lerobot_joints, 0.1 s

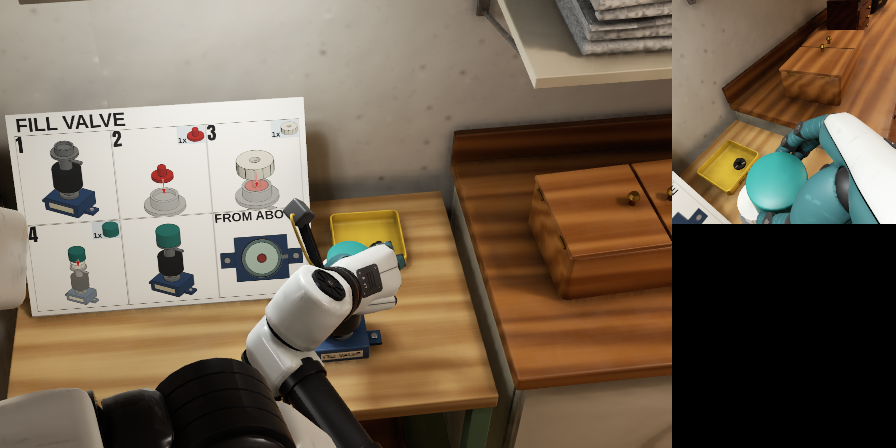R joints -13 33 118 -17 -73 124, 427 -439 206, 71 0 -70, 0 -100 0, 51, tips 16 14 124, 24 80 125, 6 80 125, -10 42 56, -22 41 51. Torso joints 459. Base. Camera -410 -112 1187, 66 -24 -71, -34 -94 0
{"j1.pos": -13.1, "j2.pos": 32.5, "j3.pos": 118.0, "j4.pos": -17.1, "j5.pos": -73.4, "j6.pos": 123.6, "grip.pos": 53, "thumb_x.pos": 15.7, "thumb_y.pos": 13.8, "thumb_z.pos": 124.4, "index_x.pos": 23.8, "index_y.pos": 79.7, "index_z.pos": 125.1, "middle_x.pos": 6.3, "middle_y.pos": 80.2, "middle_z.pos": 125.1, "ring_x.pos": -10.5, "ring_y.pos": 42.1, "ring_z.pos": 56.2, "little_x.pos": -21.9, "little_y.pos": 41.5, "little_z.pos": 50.7, "t1.pos": 459.1, "forward.pos": 0.0, "left.pos": 0.0, "turn_left.pos": 0.0}

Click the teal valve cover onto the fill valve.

{"j1.pos": -8.4, "j2.pos": 29.1, "j3.pos": 114.3, "j4.pos": -18.0, "j5.pos": -72.5, "j6.pos": 119.9, "grip.pos": 38, "thumb_x.pos": 18.4, "thumb_y.pos": 52.8, "thumb_z.pos": 112.7, "index_x.pos": 21.8, "index_y.pos": 58.1, "index_z.pos": 121.1, "middle_x.pos": 6.0, "middle_y.pos": 58.5, "middle_z.pos": 119.1, "ring_x.pos": -10.7, "ring_y.pos": 42.4, "ring_z.pos": 55.9, "little_x.pos": -21.5, "little_y.pos": 41.4, "little_z.pos": 50.7, "t1.pos": 459.1, "forward.pos": -0.1, "left.pos": 0.0, "turn_left.pos": 0.0}
